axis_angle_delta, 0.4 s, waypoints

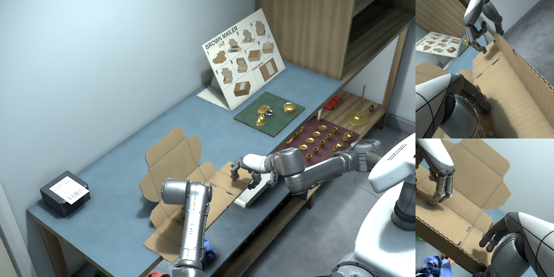R 620 -154 36, 28 2 -96, 96 5 28, 43, tips 14 21 134, 26 80 135, 7 80 135, -11 43 71. L 691 47 20, 20 2 -98, -22 98 -3, 37, tips 14 -24 134, 25 -77 136, 7 -77 135, -11 -43 71. Base. Camera -102 887 1289, 49 -59 -64, -78 -63 -2

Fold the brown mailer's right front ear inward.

right position: 4.7 3.8 1.0; rotation: -0.11 0.60 0.79 12.0; gripper: 4.3; thumb: 0.0 0.0 0.0; index: 0.0 0.0 0.0; middle: 0.0 0.0 0.0; ring: 0.1 0.0 0.0
left position: 0.0 0.0 -1.4; rotation: 0.97 -0.17 0.16 1.5; gripper: 4.5; thumb: 0.0 0.0 -0.1; index: 0.3 -1.6 0.1; middle: 0.0 0.0 0.0; ring: 0.0 0.0 -0.2
base: 0.0 -0.1 0.0
